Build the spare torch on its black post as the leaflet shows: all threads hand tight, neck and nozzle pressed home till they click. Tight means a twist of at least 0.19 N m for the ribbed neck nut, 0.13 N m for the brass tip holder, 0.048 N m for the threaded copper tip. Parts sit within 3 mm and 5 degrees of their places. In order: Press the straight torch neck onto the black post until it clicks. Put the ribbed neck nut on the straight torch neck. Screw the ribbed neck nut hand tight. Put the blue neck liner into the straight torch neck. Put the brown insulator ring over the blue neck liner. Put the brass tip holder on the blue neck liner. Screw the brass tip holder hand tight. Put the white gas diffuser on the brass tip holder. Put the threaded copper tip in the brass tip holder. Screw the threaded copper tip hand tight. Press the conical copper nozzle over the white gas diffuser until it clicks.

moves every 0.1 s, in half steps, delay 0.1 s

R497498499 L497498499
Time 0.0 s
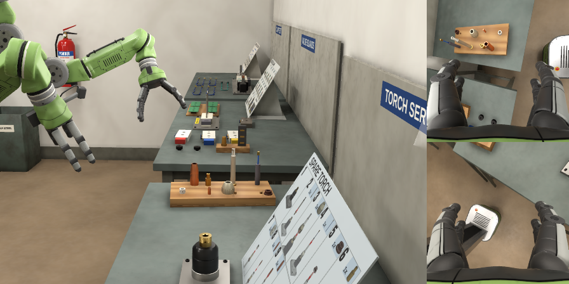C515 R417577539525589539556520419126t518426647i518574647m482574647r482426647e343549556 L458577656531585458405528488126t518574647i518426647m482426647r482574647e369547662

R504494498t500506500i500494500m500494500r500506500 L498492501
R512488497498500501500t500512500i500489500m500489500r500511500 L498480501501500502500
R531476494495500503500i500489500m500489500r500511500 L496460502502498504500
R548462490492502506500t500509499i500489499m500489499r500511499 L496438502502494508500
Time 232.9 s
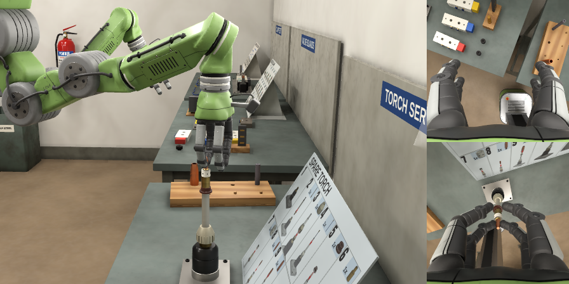C515 R502571496500600500474500403014t518485647i518515647m482510645r482490645e432529522 L453561688544589514531500405126t518574647i518426647m482426647r482574647e374553649

R496496495500542500500
R491496491500576500500
R488496488500602500500
R484496490500618500500
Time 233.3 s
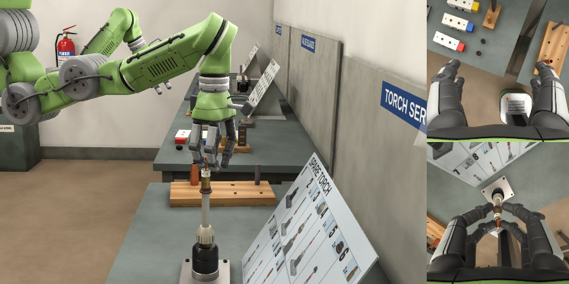C515 R501571495500600500440500420014t518485647i518515647m482510645r482490645e433531522 L453561688544589514531500405126t518574647i518426647m482426647r482574647e374553649

R480496492500620500500
R480496496500620500500
R479496499500620500500
R479496503500622500500
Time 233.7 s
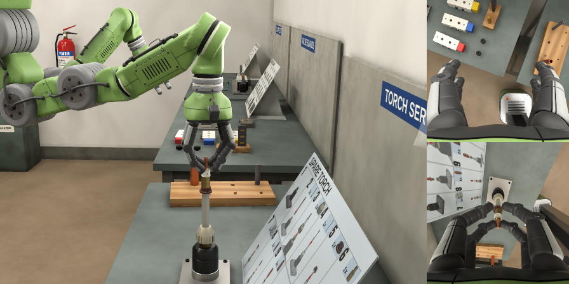C515 R498571493500600500400500492014t518485647i518515647m482510645r482490645e432535521 L453561688544589514531500405126t518574647i518426647m482426647r482574647e374553649

R479496508500622500500
R481496511500620500500
R485496514500620500500
R487496515503620501500
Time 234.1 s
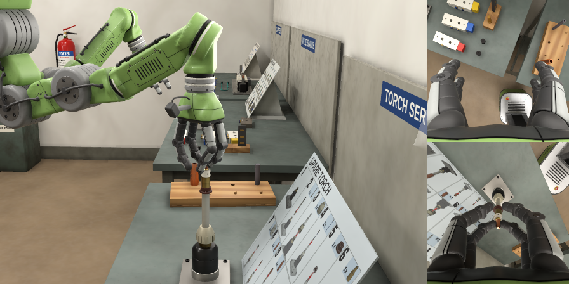C515 R495571494501600499428501570014t518485647i518515647m482510645r482490645e428536522 L453561688544589514531500405126t518574647i518426647m482426647r482574647e374553649

R491496518503622501500
R493496519500622500500
R498496519500620500500
R502496519500620500500
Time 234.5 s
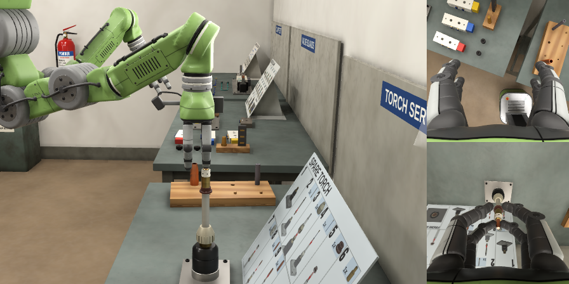C515 R493571498500600499506501600014t518485647i518515647m482510645r482490645e426536524 L453561688544589514531500405126t518574647i518426647m482426647r482574647e374553649

R506496517502622499500
R510496515502622499500
R512494512500622500500
R513496509500620500500
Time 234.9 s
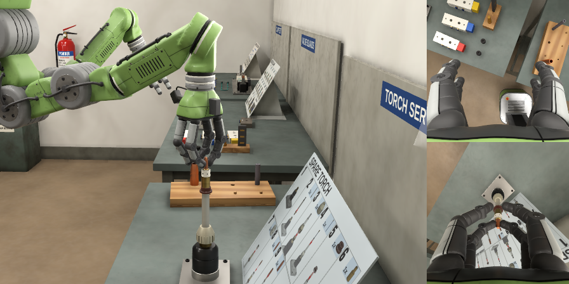C515 R495571501500600500579500561014t518485647i518515647m482510645r482490645e427536525 L453561688544589514531500405126t518574647i518426647m482426647r482574647e374553649

R514496507499620498500
R514496502499614498500
R513494498499602498500
R508494498499578498500
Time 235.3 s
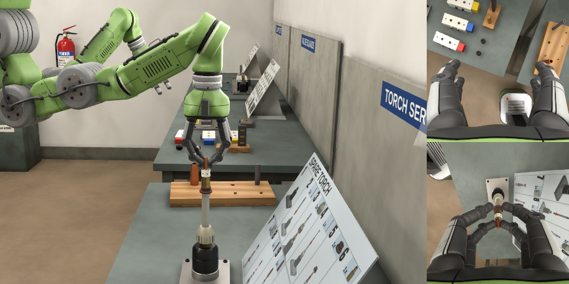C515 R498571502500600500599500484014t518485647i518515647m482510645r482490645e430536525 L453561688544589514531500405126t518574647i518426647m482426647r482574647e374553649

R504496498499550498500
R500494500500524500500
R498494501
hold
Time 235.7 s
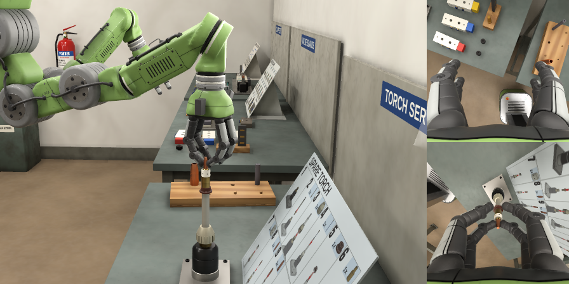C515 R500571501500600500589500454014t518485647i518515647m482510645r482490645e431536524 L453561688544589514531500405126t518574647i518426647m482426647r482574647e374553649

hold
Rm500488494r500512494
R496496502499496498500m500496498r500504498
R494496501499480498500t500499500i500501500m500501500r500499500
R490496503500458500500t500498500i500502500r500499500
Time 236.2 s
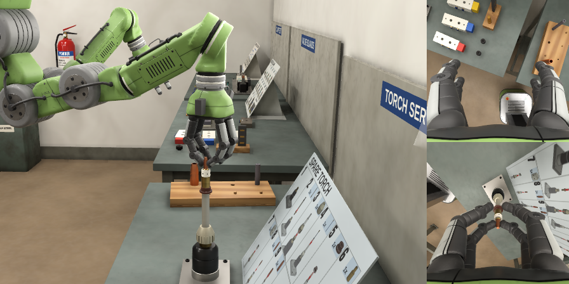C515 R500571501500600500589500455014t518485647i518515647m482510645r482489645e431536524 L453561688544589514531500405126t518574647i518426647m482426647r482574647e374553649

R486496502498426501500t500497500i500503500m500502500r500499500
R481498502498398501500t500497500i500503500m500502500r500498500
R480498501500382500500m500502500
R479498497500380500500m500502500r500497500e487496502
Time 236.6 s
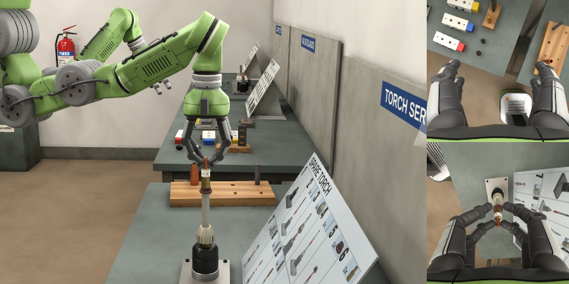C515 R498570502500600500600500501019t518483647i518517647m482512645r482487645e429534525 L453561688544589514531500405126t518574647i518426647m482426647r482574647e374553649

R480500492500380500500m500504501r500496501e492504497
R484500490500380500500m500504501e494504496
R488498488498378501500m500504501r500497501e497498495
R489498485498378501500e499500494
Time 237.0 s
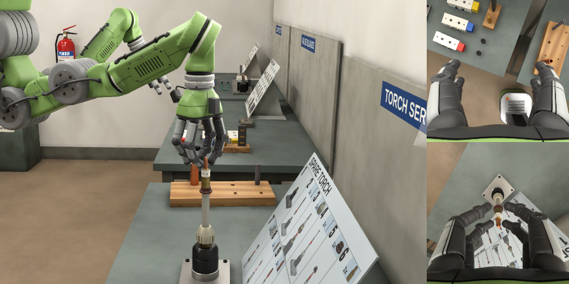C515 R494570500501600500565499576021t518482647i518518647m482516645r482484646e425534525 L453561688544589514531500405126t518574647i518426647m482426647r482574647e374553649

R494498483498378501500m500502501e503498492
R496498482500380500500r500499500e508498489
R500498482500380500500e511498490
R504498485500378500500e513498489
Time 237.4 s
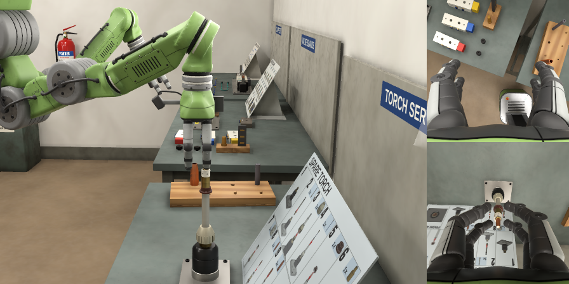C515 R493570497500600500486500599021t518482647i518518647m482519646r482482646e425533524 L453561688544589514531500405126t518574647i518426647m482426647r482574647e374553649

R509498487500378500500e514496491
R510498489499378498500e514492493
R514498491499380498500e514492493
R513498496499380498500e515496495
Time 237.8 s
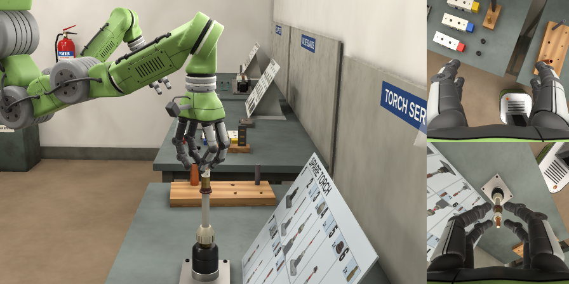C515 R495570494500600501416499554021t518482647i518519647m482519647r482482646e428532522 L453561688544589514531500405126t518574647i518426647m482426647r482574647e374553649

R515498499499378498500e516496497
R515498504499378498500e515496499
R514498507499380498500e512492503 Le503502501
R511498510499380498500e512498503
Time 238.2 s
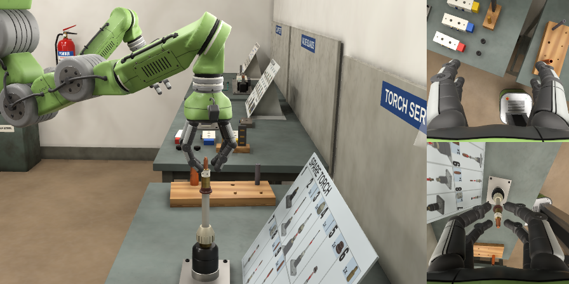C515 R499570493500600500404500472021t518482647i518519647m482519647r482482646e431531521 L453561688544589514531500405126t518574647i518426647m482426647r482574647e374553649

R511496513499386498500e511500504
R507498514499398498500e509498505
R503498512500424500500
R499498507500450500500
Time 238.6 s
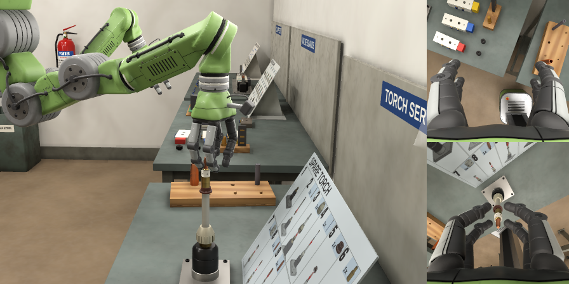C515 R502570495500600500453500412021t518482647i518519647m482519647r482482646e432530522 L453561688544589514531500405126t518574647i518426647m482426647r482574647e374554649

R497498504500476500500
hold
hold
R498496501499500498500
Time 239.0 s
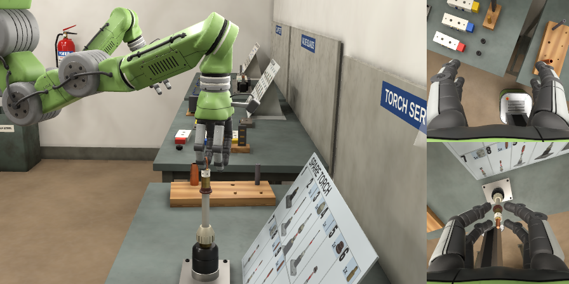C515 R502571496500600500475500403021t518482647i518519647m482519647r482482646e432529522 L453561688544589514531500405126t518574647i518426647m482426647r482574647e374554649

hold
hold
Rt500504500i500496500m500491500r500509500
Rm500484495r500515495
Rm500484495r500515495
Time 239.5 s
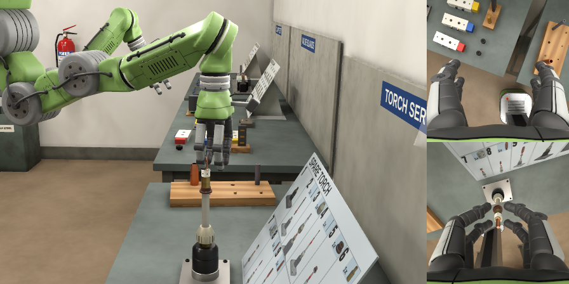C515 R502570496500600500475500403020t518482647i518518647m482518647r482483646e432529522 L453561688544589514531500405126t518574647i518426647m482426647r482574647e374554649

Rm500487494r500514494
Rm500483492r500517492
hold
Rr500516492
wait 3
R496498497500520500500
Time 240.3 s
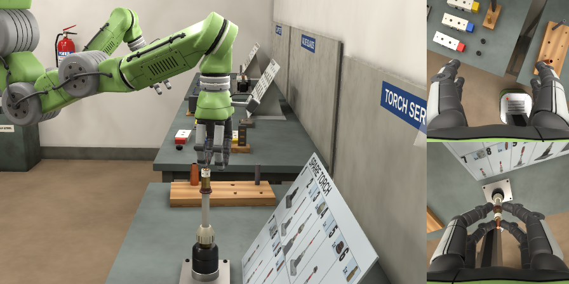C515 R502570496500600500475500403013t518486647i518515647m482510645r482490645e432529522 L453561688544589514531500405126t518574647i518426647m482426647r482574647e374554649

R495498494500544500500
R491496491500576500500
R488498488500602500500
R483498488500616500500
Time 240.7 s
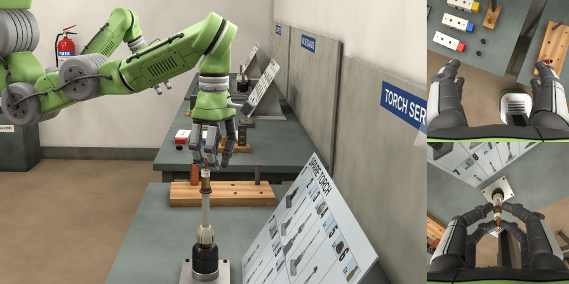C515 R501570495500600500440500420013t518486647i518515647m482510645r482490645e432531522 L453561688544589514531500405126t518574647i518426647m482426647r482574647e374554649

R480498492500620500500
R480498496500622500500
R479498499500620500500
R479498503500620500500
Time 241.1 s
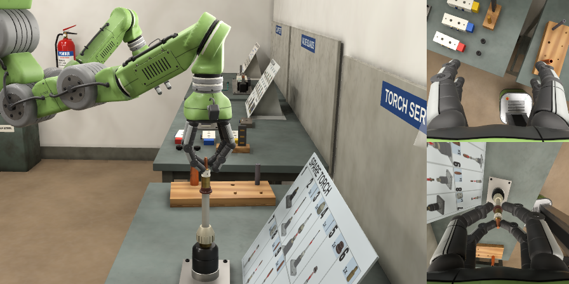C515 R498571493500600500400500492013t518486647i518515647m482510645r482490645e431535521 L453561688544589514531500405126t518574647i518426647m482426647r482574647e374554649

R478498506500620500500
R481498511502622499500
R485498514503622501500
R487498515501620502500
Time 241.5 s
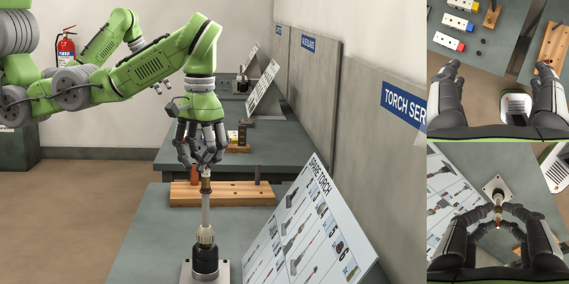C515 R495571494501600500429501570013t518486647i518515647m482510645r482490645e428536522 L453561688544589514531500405126t518574647i518426647m482426647r482574647e374554649

R491498518501620502500
R493498519500622500500
R498498519500622500500
R502498519500622500500
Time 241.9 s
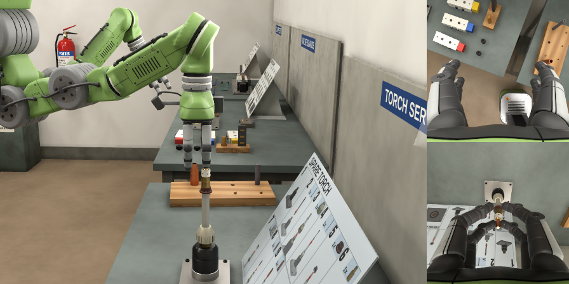C515 R493571498500600500506500600013t518486647i518515647m482510645r482490645e426536524 L453561688544589514531500405126t518574647i518426647m482426647r482574647e374554649

R506498517500620500500
R509498514500620500500
R512498512502622499500
R513498509502622499500
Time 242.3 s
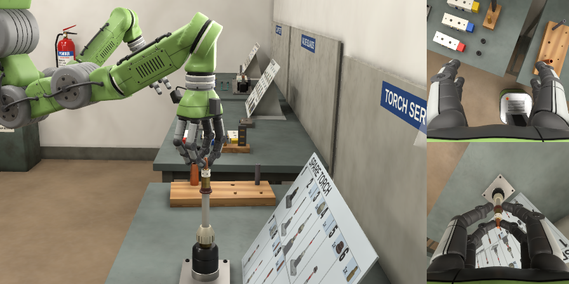C515 R495571501500600500579500561013t518486647i518515647m482510645r482490645e427536525 L453561689544589514531500405126t518574647i518426647m482426647r482574647e374554649

R514498507500620500500
R514498502500614500500
R513498498499604498500
R508498498499578498500
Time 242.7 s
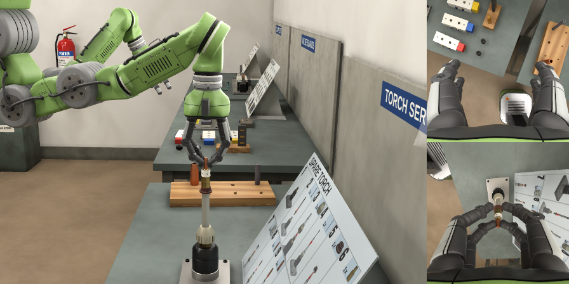C515 R498571502499600500599501484013t518486647i518515647m482510645r482490645e430536525 L453561688544589514531500405126t518574647i518426647m482426647r482574647e374554649

R504498500500550500500
R502496504500524500500
hold
hold
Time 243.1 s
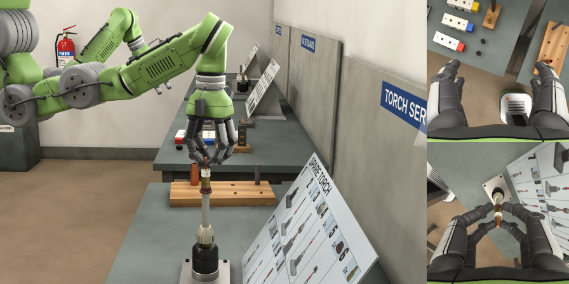C515 R500571501499600500589501453013t518486647i518515647m482509645r482490645e432536524 L453561688544589514531500405126t518574647i518426647m482426647r482574647e374554649

Rm500488495r500512495
R498498505502496499500m500496498r500504498
R496498506502480499500t500499500i500501500m500501500r500499500
R492498506500460500500t500498500i500502500m500501500r500499500
R486498507499428498500t500497500i500503500m500502500r500499500
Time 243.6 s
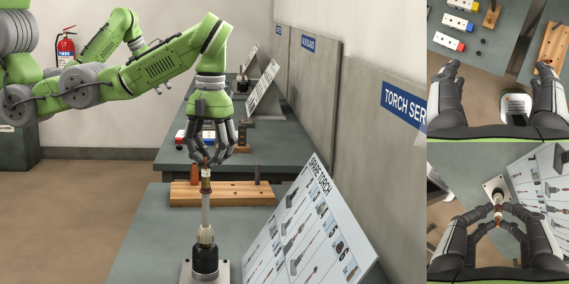C515 R500571501500600500591500458013t518486647i518515647m482510645r482489645e431535524 L453561688544589514531500405126t518574647i518426647m482426647r482574647e374554649

R483498506500404500500t500497500i500503500m500502500r500498500
R481498502500396500500t500497500i500503500m500503500r500498500
R481498498500404500500m500502500r500498500
R485498496500428500500t500499500m500502500e491500500
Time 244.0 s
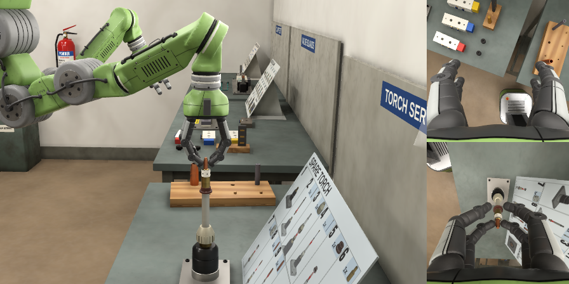C515 R497571502500600500599500516020t518482647i518518647m482513645r482487645e428533525 L453561689544589514531500405126t518574647i518426647m482426647r482574647e374554649

R492498497500456500500m500503501r500497501
R496500500500478500500m500504501r500497501
R498498501r500496501
hold
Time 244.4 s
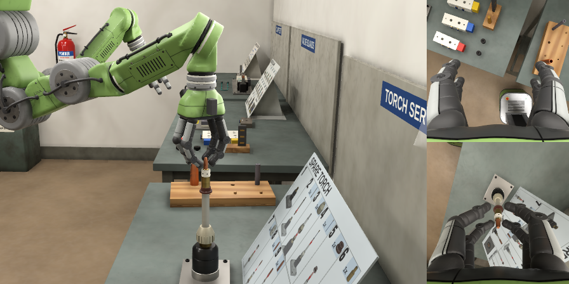C515 R495571501500600500586500551022t518481647i518519647m482516646r482484646e426533526 L453561688544589514531500405126t518574647i518426647m482426647r482574647e374554649

hold
R496498502500502500500t500503500i500497500m500498500r500502500
R496498502500504500500t500505500i500495500m500496500r500504500
R496498502500504500500t500505500i500495500
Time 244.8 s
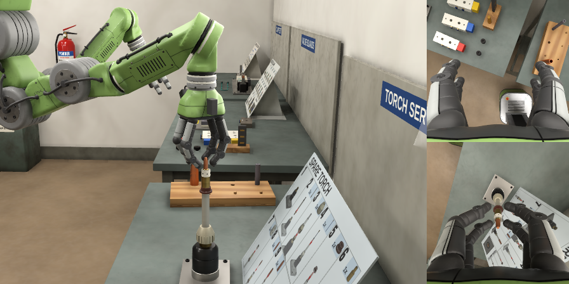C515 R495571501500600500586500550020t518482647i518518647m482517646r482483646e426533526 L453561688544589514531500405126t518574647i518426647m482426647r482574647e374554649

R498498501500504500500t500505500i500495500m500496500r500504500
Rt500505500i500495500m500496500r500504500
R498498501500504500500t500505500i500495500m500496500r500504500
R498498501500504500500t500505500i500494500m500496500r500504500
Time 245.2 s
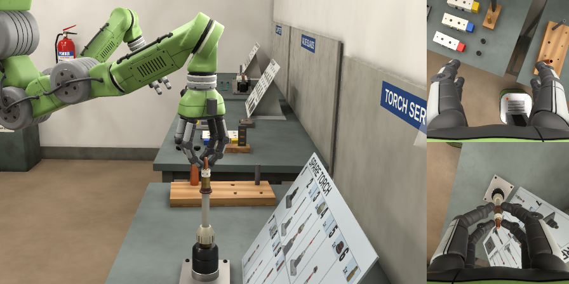C515 R495571502500600500588500548007t518489647i518512647m482512646r482487646e426533526 L453561688544589514531500405126t518574647i518426647m482426647r482574647e374554649

R498498501500504500500t500505500i500494500m500500501r500504500
Rt500505500i500494500m500501500r500499500
R496498502500504500500t500506497i500491496m500490496r500510496
Rt500514492i500478487m500476488r500523488
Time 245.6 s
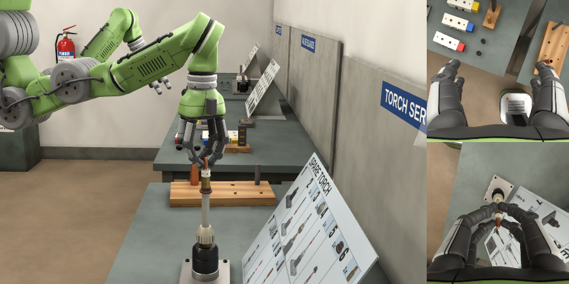C515 R495571502500600500589500546000t518494647i518507648m482512647r482488647e427533525 L453561688544589514531500405126t518574647i518426647m482426647r482574647e374554649

R498498501500504500500t500523485i500467476m500464477r500535478
Rt500525483i500465473m500462473r500537474
R498498501500504500500m500462474
hold
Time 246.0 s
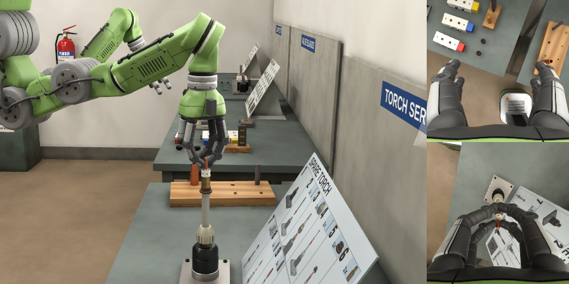C515 R496571502500600500590500544000t518496645i518505645m482509646r482491646e427533525 L453561688544589514531500405126t518574647i518426647m482426647r482574647e374554649

R498496501499504498500r500536475
R497496499499504498500
R498496501500506500500
R500496500500514500500
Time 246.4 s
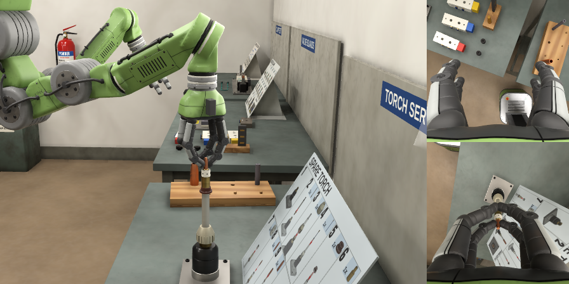C515 R496571502500600500591500541000t518496645i518505645m482509646r482491645e427534526 L453561688544589514531500405126t518574647i518426647m482426647r482574647e374554649

R501496502500524500500
R503496501499532498500
R503496501499538498500
R503496501500540500500
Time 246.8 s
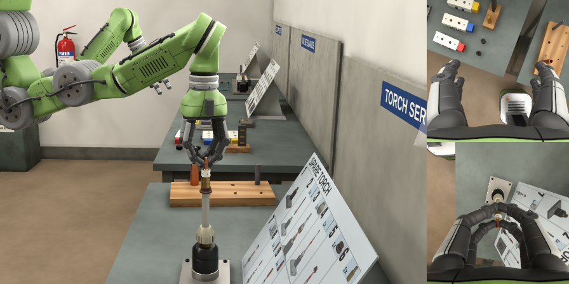C515 R497571502500600500597500525000t518496645i518505645m482509646r482491646e428535525 L453561688544589514531500405126t518574647i518426647m482426647r482574647e374554649

R503496501500540500500e509498500
R503496501498540501500
R502496499498540501500e508498498
R502496499500538500500e508498498
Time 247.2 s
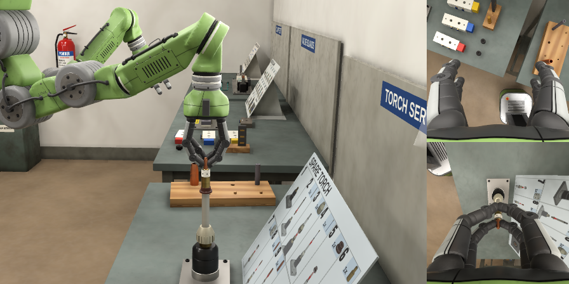C515 R498571502499600500600501496000t518496645i518505645m482509646r482491646e429535525 L453561688544589514531500405126t518574647i518426647m482426647r482574647e374554649

R502496499499538498500e505496497
R501496497499540498500e506494499
R501496497499540498500
R500496496500536500500
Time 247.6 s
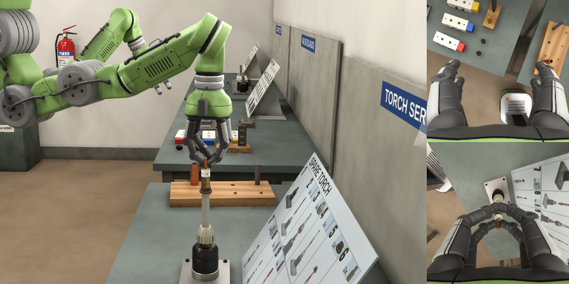C515 R499571502500600501595500470000t518496645i518505645m482509646r482491645e430534525 L453561689544589514531500405126t518574647i518426647m482426647r482574647e374554649

R499496494498530501500m500463475
R497496495498518501500r500535476
hold
hold
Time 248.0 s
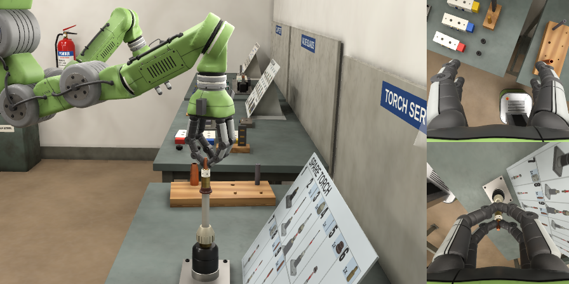C515 R500571502500600500589501454000t518496645i518505645m482509646r482492645e431535525 L453561689544589514531500405126t518574647i518426647m482426647r482574647e374554649

Rm500482489r500517490e496492500
Rm500507499r500493499
hold
Rm500507499r500493499
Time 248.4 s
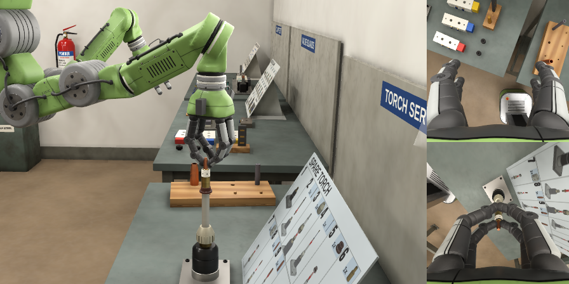C515 R500571502500600500588500453000t518496645i518505645m482512645r482490644e431535525 L453561689544589514531500405126t518574647i518426647m482426647r482574647e374554649

Rm500507499r500492499
R498500501m500507501r500493501
Rm500504501r500495502
Rm500501502r500498503
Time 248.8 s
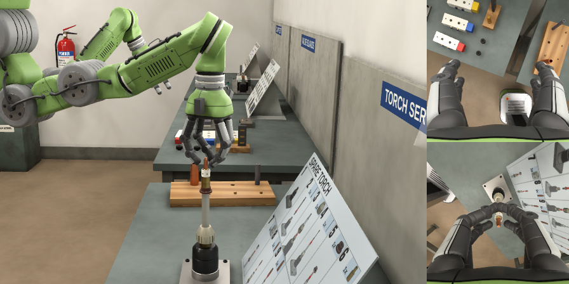C515 R499571501500600500588500453000t518496645i518505645m482520645r482481644e431534524 L453561688544589514531500405126t518574647i518426647m482426647r482574647e374554649

hold
Rm500499501
Re496494500
hold
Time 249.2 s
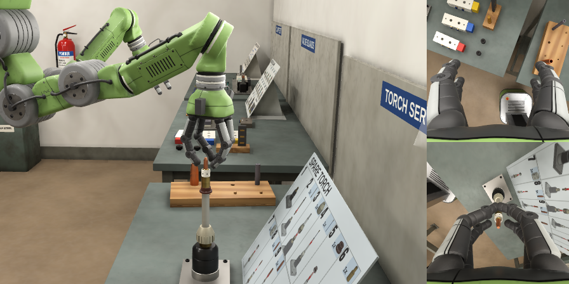C515 R500571502499600500589500454000t518496645i518505645m482520646r482480646e431534525 L453561688544589514531500405126t518574647i518426647m482426647r482574647e374554649

hold
Rt500505496i500484490m500495500r500505500
Rt500486501i500514501m500499500r500501500
hold
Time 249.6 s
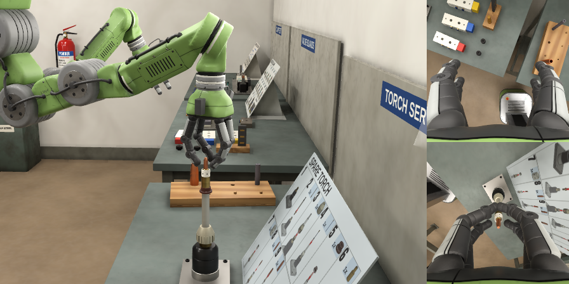C515 R500571502499600500589500454000t518494645i518504645m482518646r482482646e431534525 L453561688544589514531500405126t518574647i518426647m482426647r482574647e374554649

Rt500489502
Rt500495501
hold
R498498501500498500500
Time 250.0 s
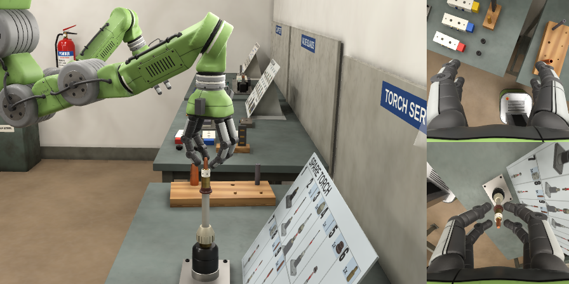C515 R500571502499600500589500454021t518482647i518518646m482518646r482481646e431534525 L453561688544589514531500405126t518574647i518426647m482426647r482574647e374554649

R496498502500488500500
R493498503500472500500
R488498503499448498500
R486498502500428500500
